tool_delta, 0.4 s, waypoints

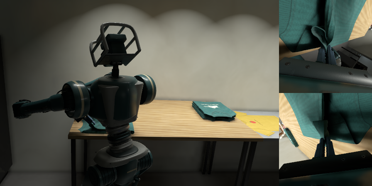R -289 633 1622, 70 71 7, -71 70 -7, 6. L -262 633 1399, 70 71 8, 71 -70 8, 5. Base. Camera 695, 2 28 96, 100 -7 0

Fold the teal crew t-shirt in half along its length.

R500524507502499500499 L500475507500500500495 B500500500
